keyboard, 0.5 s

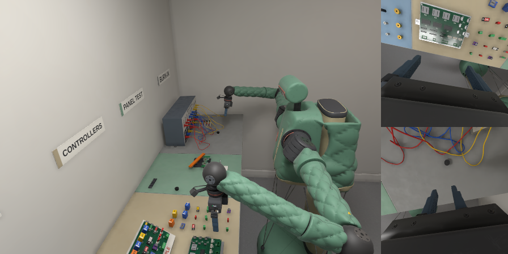R 233 784 2003, -18 98 4, 20 -1 98, 34. L 37 732 750, 0 100 0, 21 0 98, 110. Base. Camera 987, -4 40 91, 100 10 0

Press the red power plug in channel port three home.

R> d25 r39 s13
